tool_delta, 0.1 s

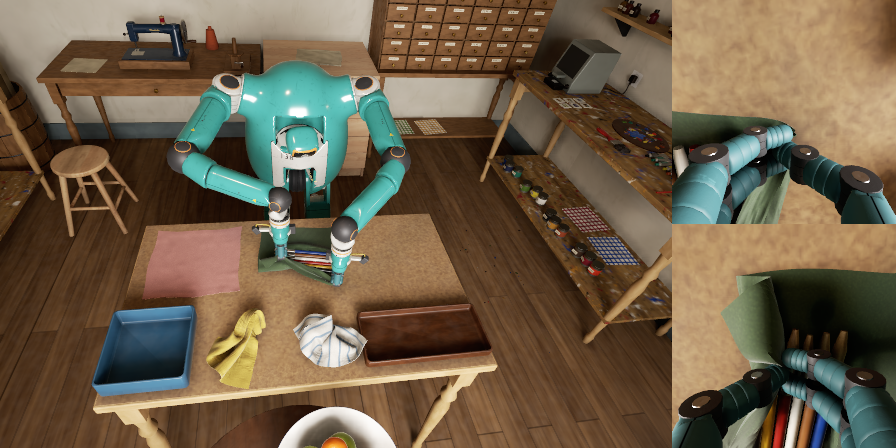R -110 960 849, 0 100 0, -12 0 99, 0, tips 0 -5 142, 12 7 145, -12 5 145. L 70 984 774, -2 100 2, -10 2 -99, 0, tips 0 0 141, 12 -2 144, -12 -1 144. Base. Camera 1000, 5 69 72, 100 -7 0

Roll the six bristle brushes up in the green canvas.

R500500500t500513493i500489495m500489495 L501499500500500500500t500489494i500509496m500510495 B500500500
